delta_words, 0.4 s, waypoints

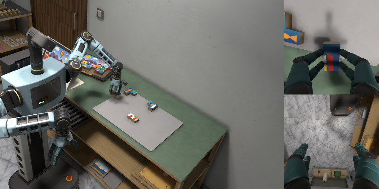R -224 1010 829, 0 100 0, 58 0 82, 112, tips 19 -66 131, 19 66 131, -19 66 131, -19 -66 131. L -27 1227 1636, 0 100 -1, -43 0 -91, 34, tips 18 25 131, 19 -26 131, -19 -26 131, -19 25 131. Base. Camera 1301, 9 59 80, 99 -15 0

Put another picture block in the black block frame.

R right 1 down 1 near 1 tipaway 0 L left 3 down 1 away 6 tipaway 0 close 15t500491498i500515496m500514496r500486496 B500500500
